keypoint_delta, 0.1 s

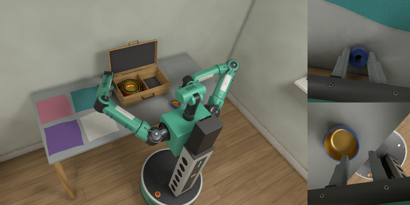R 388 1387 1286, -1 100 1, 97 1 -25, 35. L -228 1474 1372, 0 100 1, -51 -1 86, 32. Base. Camera 2293, 8 75 66, 99 -11 0

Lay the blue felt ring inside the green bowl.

R500500500 L500480500502501496497501504
